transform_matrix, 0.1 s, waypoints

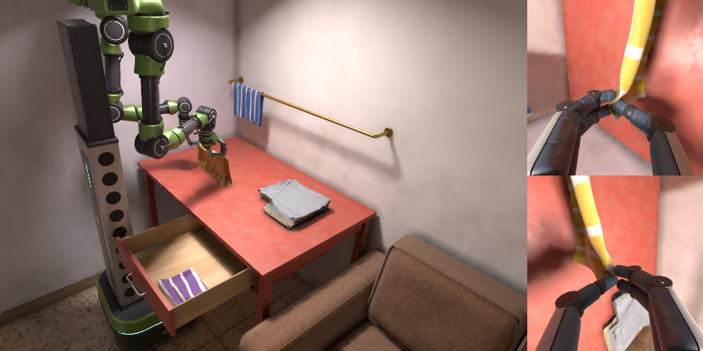R 430 -94 970, 61 4 -79, 79 2 61, 0, tips 0 -5 142, 12 6 144, -12 9 145. L 421 136 950, 59 4 -81, -80 -6 -59, 0, tips 0 4 141, 12 -8 144, -12 -9 144. Base. Camera -394 -1556 1747, 53 70 -47, 81 -58 4
right matrix: -0.039 0.789 0.613 0.430 0.999 0.016 0.044 -0.094 0.025 0.614 -0.789 0.970; gripper: 0.000; thumb: 0.000 -0.005 0.142; index: 0.012 0.006 0.144; middle: -0.012 0.009 0.145
left matrix: 0.075 -0.803 0.591 0.421 -0.997 -0.062 0.042 0.136 0.003 -0.593 -0.806 0.950; gripper: 0.000; thumb: 0.000 0.004 0.141; index: 0.012 -0.008 0.144; middle: -0.012 -0.009 0.144
base: 0.000 0.000 0.000

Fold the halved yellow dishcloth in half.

right matrix: -0.040 0.788 0.614 0.402 0.999 0.016 0.045 -0.098 0.026 0.615 -0.788 0.950; thumb: 0.000 0.010 0.134; index: 0.012 -0.006 0.138; middle: -0.012 -0.006 0.139
left matrix: 0.075 -0.803 0.591 0.393 -0.997 -0.062 0.041 0.132 0.004 -0.593 -0.805 0.930; thumb: 0.000 -0.009 0.134; index: 0.012 0.004 0.139; middle: -0.012 0.004 0.138
base: 0.000 0.001 -0.001
